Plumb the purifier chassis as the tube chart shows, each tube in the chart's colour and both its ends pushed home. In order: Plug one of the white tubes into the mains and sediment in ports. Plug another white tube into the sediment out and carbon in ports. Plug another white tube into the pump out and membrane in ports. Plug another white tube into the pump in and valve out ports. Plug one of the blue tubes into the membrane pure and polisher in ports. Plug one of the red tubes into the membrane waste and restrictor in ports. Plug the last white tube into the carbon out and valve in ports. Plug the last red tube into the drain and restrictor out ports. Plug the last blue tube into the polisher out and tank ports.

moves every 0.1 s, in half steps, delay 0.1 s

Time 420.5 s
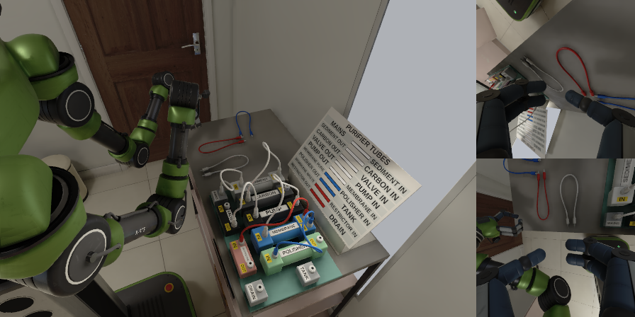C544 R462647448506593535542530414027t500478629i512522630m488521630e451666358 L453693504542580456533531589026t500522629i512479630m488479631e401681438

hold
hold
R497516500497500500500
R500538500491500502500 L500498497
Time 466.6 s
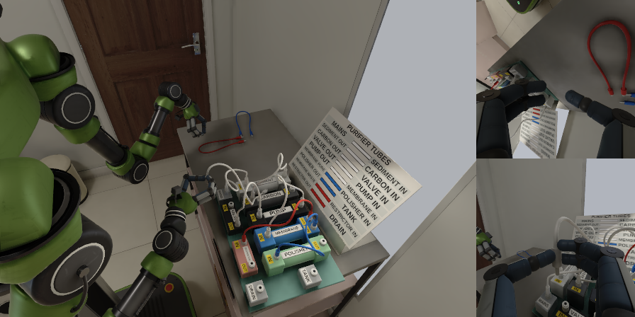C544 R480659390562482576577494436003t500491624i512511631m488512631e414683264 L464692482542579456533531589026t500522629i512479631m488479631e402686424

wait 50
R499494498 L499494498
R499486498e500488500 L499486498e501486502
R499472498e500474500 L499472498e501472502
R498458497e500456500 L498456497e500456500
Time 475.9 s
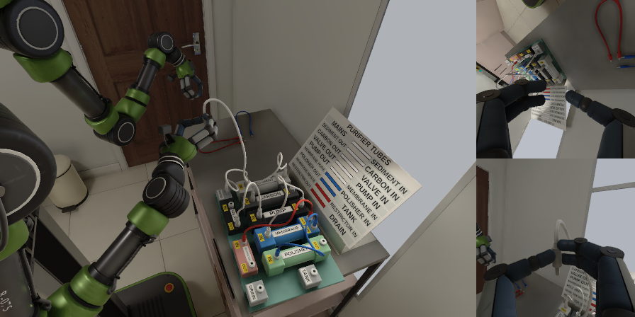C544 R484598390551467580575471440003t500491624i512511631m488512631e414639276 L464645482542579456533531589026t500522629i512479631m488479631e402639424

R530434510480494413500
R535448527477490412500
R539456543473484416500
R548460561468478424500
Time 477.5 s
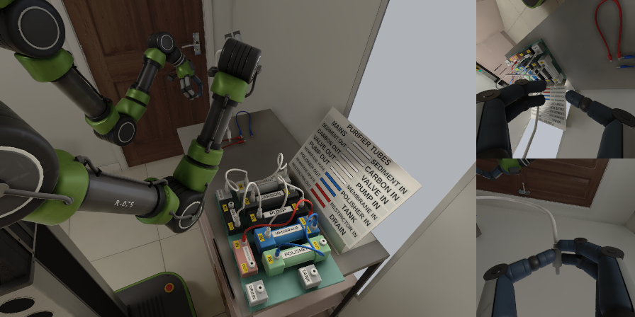C544 R501578443488500599473404497003t500491625i512511631m488512632e468625341 L464645482542579456533531589026t500522629i512479631m488479631e401639424

R488496628481510447500
R488498618483510450500
R490498604485510456500
R490498584487508462500
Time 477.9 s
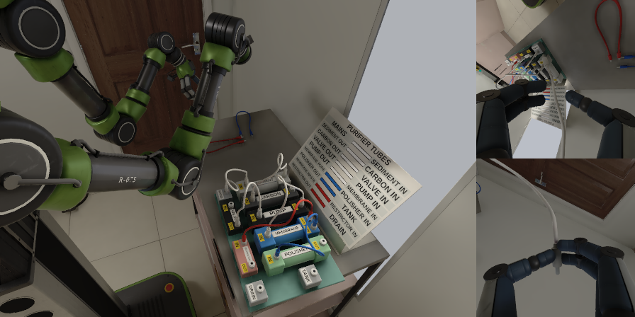C544 R500578466495515599445417509003t500491625i512510631m488512632e464614358 L464645482542579456533531589026t500522629i512479631m488479631e401639424

R492498566490506470500
R491498549492504476500
R493500535494502482500
R494498522496502488500
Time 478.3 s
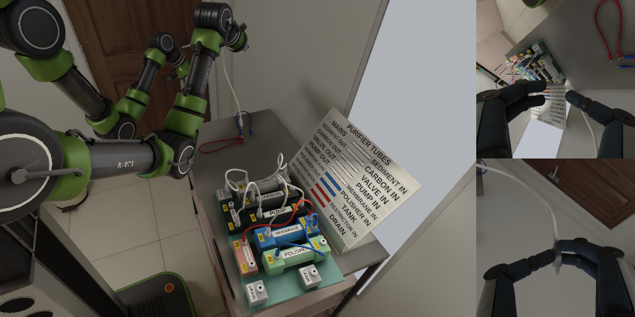C544 R499578477500520598433427515003t500491625i512510631m488512632e462610363 L464645482542579456533531589026t500522629i512479631m488479631e401639424

hold
hold
hold
hold
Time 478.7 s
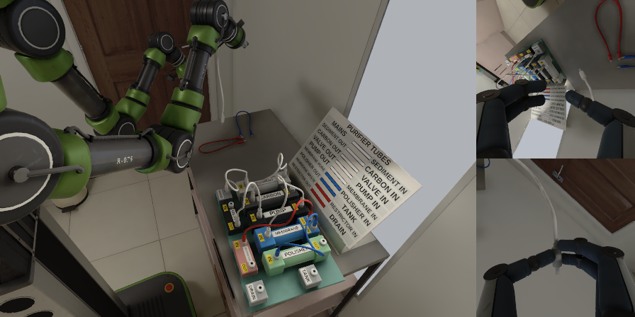C544 R498579480502522597430431517003t500491625i512510631m488512632e460608365 L464645482542579456533531589026t500522629i512479631m488479631e401639424

hold
hold
hold
R498496494
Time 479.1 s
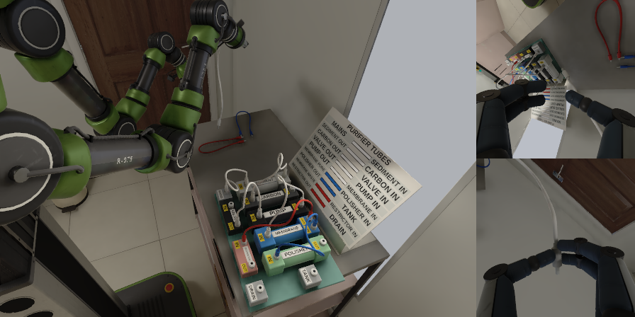C544 R498579480502522597430431517003t500491625i512510631m488512632e460608365 L464645482542579456533531589026t500522629i512479631m488479631e401639424

hold
hold
hold
R499498496
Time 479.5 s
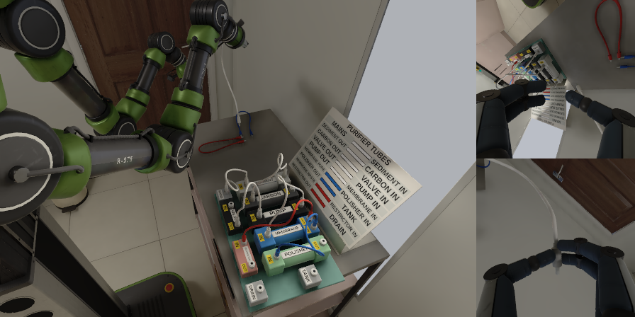C544 R498578480502522597430431517003t500491625i512510631m488512632e460608365 L464645482542579456533531589026t500522629i512479631m488479631e401639424

L499498496
R499502496 L499502496
R499512496e501512502 L499512496e502512503
R499526496e501526502 L499526496e502526503
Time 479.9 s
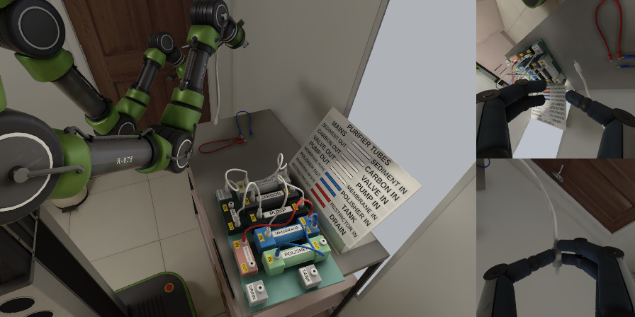C544 R498579480502522597430431517003t500491625i512510631m488512632e460608365 L464645482542579456533531589026t500522629i512479631m488479631e401639423

R499540496e501542502 L498540497e504542505
R498554497e500552500 L499552498e502552503
R498564497e499560498 L499566498e500558500
R498568497e499562498 L499568498e500560500
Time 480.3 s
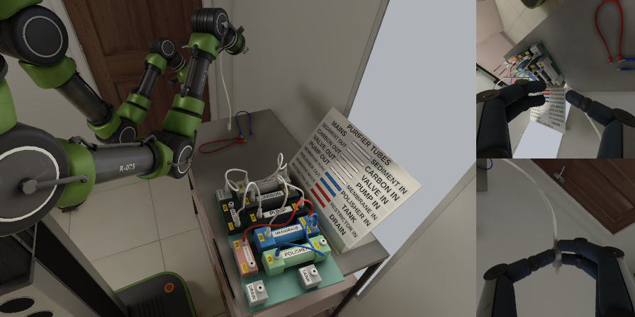C544 R498585480502522597430431517003t500491625i512510631m488512632e460616365 L464652482542579456533531589026t500522629i512479631m488479631e401647423

R499564496e499562498 L499564496e500560500
R499558496e500558500 L499558496e501558502
R499556496e500556500 L499556496e502556503
R499554496e501554502 L498554497e502556503
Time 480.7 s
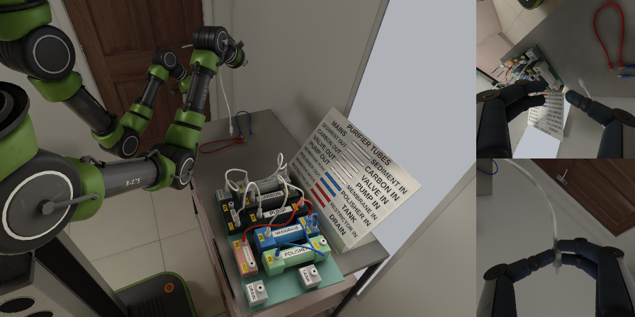C544 R498596480502522597430431517003t500491625i512510631m488512632e460626365 L464662482542579456533531589026t500522629i512479631m488479631e401656423

R498556497e501556502 L498554497e502556503
R498556497e501556502 L498556497e502556503
R498556497e501556502 L499556498e502556503
R499552496e501554502 L500554497e504556505
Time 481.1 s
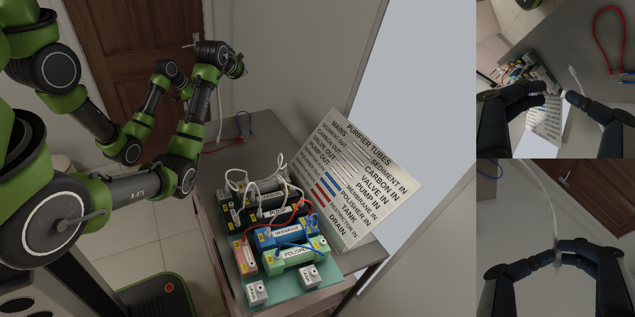C544 R498605480502522597430431517003t500491625i512510631m488512632e460635365 L464671482542579456533531589026t500522629i512479631m488479631e401665423

R499554496e501556502 L500554497e502556503
R499554496e501556502 L499554496e502556503
R498554497e501556502 L498554497e502556503
R498554497e501556502 L498554497e502556503
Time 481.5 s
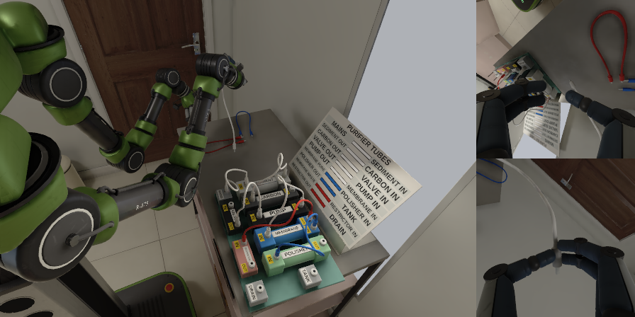C544 R498614480502522597430431517003t500491625i512510631m488512632e460644365 L464680482542579456533531589026t500522629i512479631m488479631e401674423

R498556497e501556502 L498556497e502556503
R499554496e501556502 L499552498e504556505
R499546496e504552505 L499546498e504556509
R499532496e502538506 L500532497e504544509
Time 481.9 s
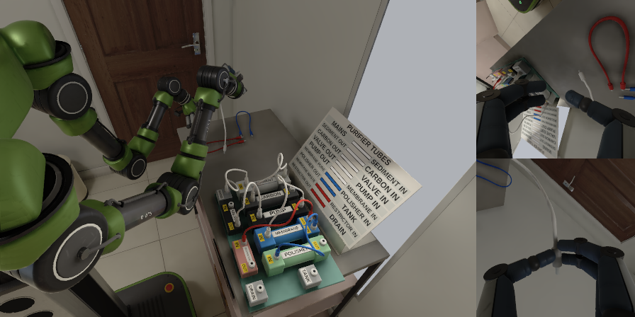C544 R498622480502522597430431517003t500491625i512510631m488512632e460650365 L464688482542579456533531589026t500522629i512479631m488479631e401681423

hold
hold
hold
L498500497
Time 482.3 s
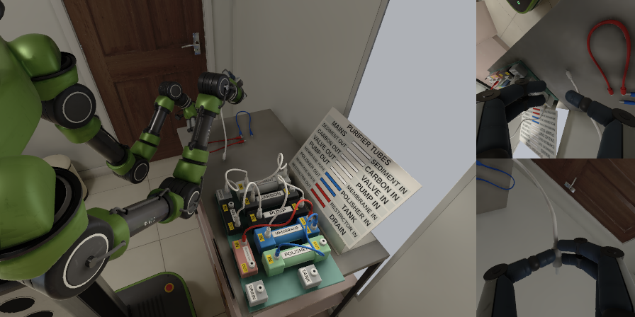C544 R498626480502522597430431517003t500491625i512510631m488512632e460655365 L464692482542579456533531589026t500522629i512479631m488479631e402686424

hold
hold
hold
hold
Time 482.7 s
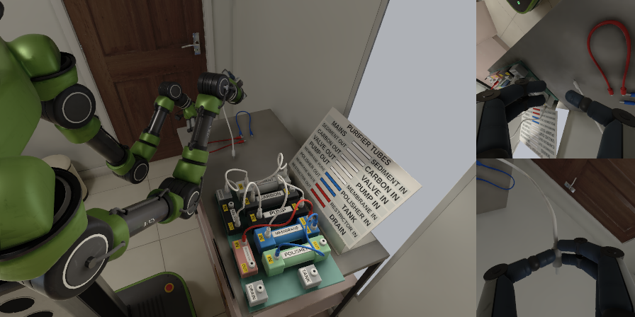C544 R498626479502522597430431517003t500491625i512510631m488512632e460655365 L464692482542579456533531589026t500522629i512479631m488479631e401686424

hold
hold
hold
hold
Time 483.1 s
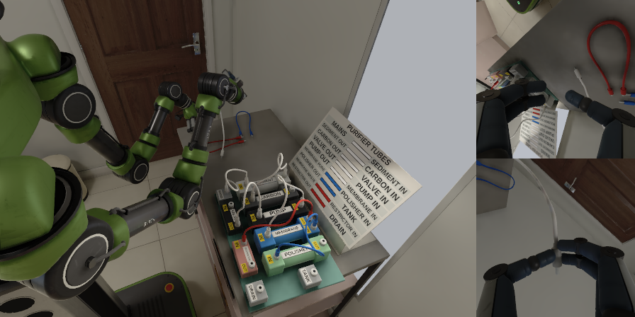C544 R498626479502522597430431517003t500491625i512510631m488512632e460655365 L464692482542579456533531589026t500522629i512479631m488479631e401686424

hold
hold
hold
hold
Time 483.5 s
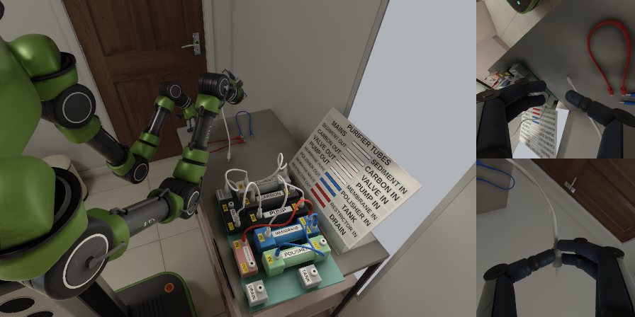C544 R498626480502522597430431517003t500491625i512510631m488512632e460656365 L464692482542579456533531589026t500522629i512479631m488479631e401686424

hold
hold
hold
hold
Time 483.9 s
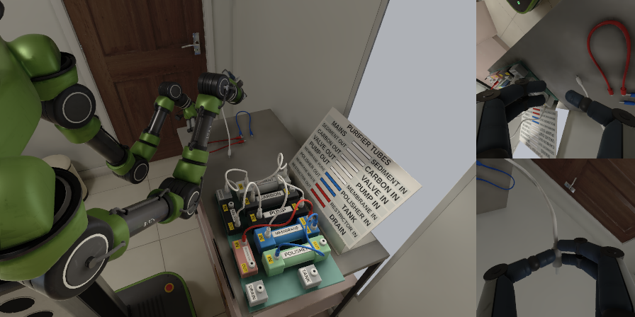C544 R498626479502522597430431517003t500491625i512510631m488512632e460656365 L464692482542579456533531589026t500522629i512479631m488479631e401686424

hold
hold
hold
hold
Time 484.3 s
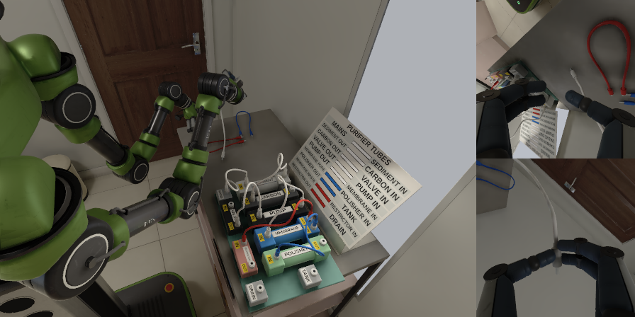C544 R498626479502522597430431517003t500491625i512510631m488512632e460656365 L464692482542579456533531589026t500522629i512479631m488479631e401686424

hold
hold
hold
hold
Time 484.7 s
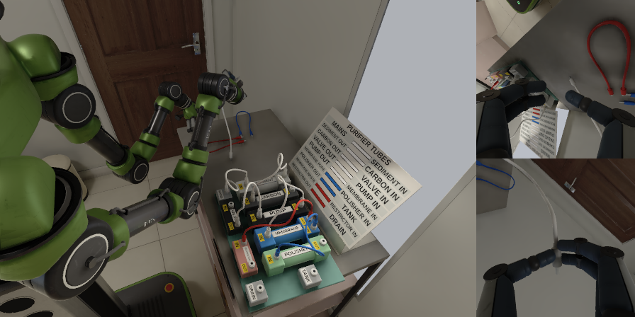C544 R498626479502522597430431517003t500491625i512510631m488512632e460656365 L464692482542579456533531589026t500522629i512479631m488479631e401686424

hold
hold
hold
R498500497
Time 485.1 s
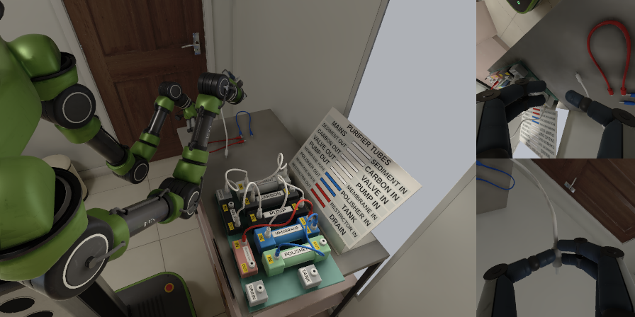C544 R498626479502522597430431517003t500491625i512510631m488512632e460656365 L464692482542579456533531589026t500522629i512479631m488479631e401686424

R498508497
R498516497
R499516496
hold
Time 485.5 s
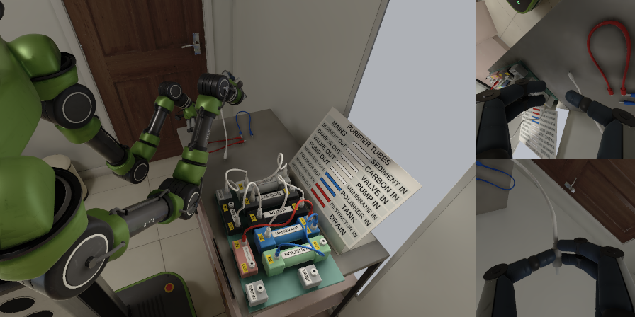C544 R498627480502522597430431517003t500491625i512510631m488512632e460656364 L464692482542579456533531589026t500522629i512479631m488479631e401686424

R499504496
hold
hold
hold
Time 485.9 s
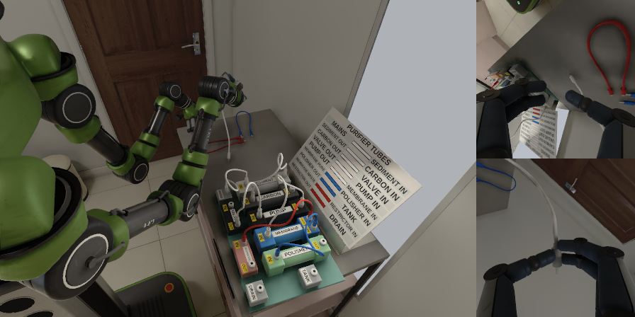C544 R498629479502522597430431517003t500491625i512510631m488512632e460657364 L464692482542579456533531589026t500522629i512479631m488479631e401686424

hold
hold
hold
hold
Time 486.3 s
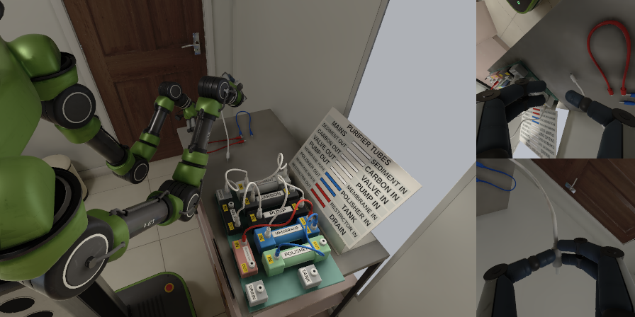C544 R498629479502522597430431517003t500491625i512510631m488512632e460657364 L464692482542579456533531589026t500522629i512479631m488479631e401686424

hold
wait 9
R499494498
R499490498
R499486498
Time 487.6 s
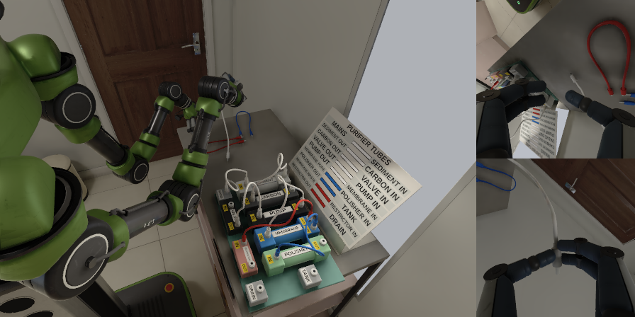C544 R498628480502522597430431517003t500491625i512510631m488512632e460657364 L464692482542579456533531589026t500522629i512479631m488479631e401686424

R499486496
R499488496
hold
hold
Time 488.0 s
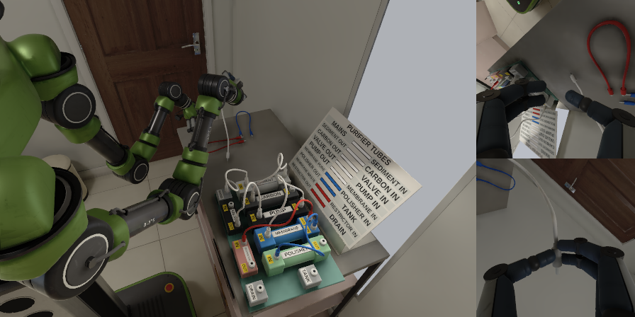C544 R498627480502522597430431517003t500491625i512510631m488512632e460656365 L464692482542579456533531589026t500522629i512479631m488479631e401686424

hold
hold
hold
hold
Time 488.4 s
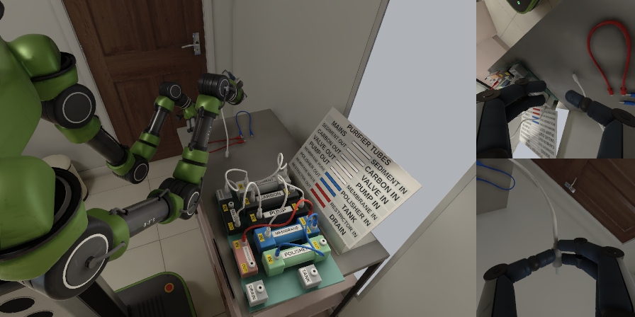C544 R498626480502522597430431517003t500491625i512510631m488512632e460656365 L464692482542579456533531589026t500522629i512479631m488479631e401686424

hold
hold
hold
hold
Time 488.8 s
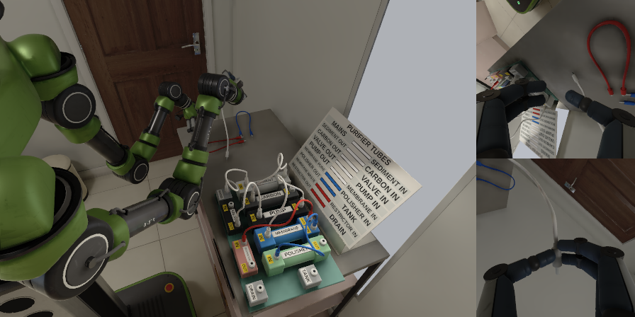C544 R498626480502522597430431517003t500491625i512510631m488512632e460656365 L464692482542579456533531589026t500522629i512479631m488479631e401686424

hold
hold
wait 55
L506508488497492502500
L513518478492482503500
